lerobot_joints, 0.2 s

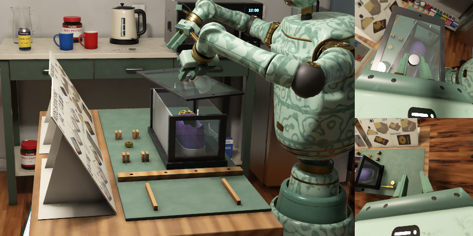R joints 120 95 -90 125 -114 75 -4, 477 -401 271, 68 18 -71, 25 -97 0, 32. L joints 97 53 -71 100 -87 77 -53, 541 145 269, 17 -72 -68, -97 -24 1, 27. Torso joints 271. Base. Camera 936 1807 647, -21 -93 -29, -98 21 3
{"right_j1.pos": 120.0, "right_j2.pos": 95.1, "right_j3.pos": -90.1, "right_j4.pos": 124.7, "right_j5.pos": -113.9, "right_j6.pos": 75.5, "right_j7.pos": -3.7, "right_grip.pos": 29, "left_j1.pos": 97.4, "left_j2.pos": 53.0, "left_j3.pos": -71.2, "left_j4.pos": 99.8, "left_j5.pos": -86.7, "left_j6.pos": 77.1, "left_j7.pos": -53.0, "left_grip.pos": 25, "t1.pos": 271.5, "forward.pos": 0.0, "left.pos": 0.0, "turn_left.pos": 0.0}

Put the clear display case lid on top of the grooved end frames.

{"right_j1.pos": 120.1, "right_j2.pos": 95.2, "right_j3.pos": -90.0, "right_j4.pos": 124.8, "right_j5.pos": -113.9, "right_j6.pos": 75.7, "right_j7.pos": -3.7, "right_grip.pos": 29, "left_j1.pos": 96.9, "left_j2.pos": 45.9, "left_j3.pos": -72.5, "left_j4.pos": 96.6, "left_j5.pos": -84.5, "left_j6.pos": 79.5, "left_j7.pos": -61.0, "left_grip.pos": 15, "t1.pos": 270.6, "forward.pos": 0.0, "left.pos": 0.0, "turn_left.pos": 0.0}
